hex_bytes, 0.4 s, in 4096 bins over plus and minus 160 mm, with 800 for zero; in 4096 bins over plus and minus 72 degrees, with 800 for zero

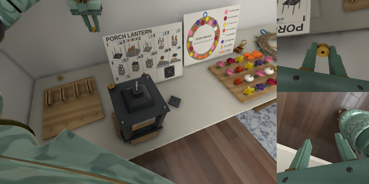R 428 372 -16, 0 100 0, -51 0 -86, 48. L -198 279 539, 0 99 17, -100 0 1, 23. Base. Head 24 55. Camera 574, 0 82 57, 100 0 0

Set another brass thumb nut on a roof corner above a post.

8008008008008008008FE94766075681580C842E3A800800800800800
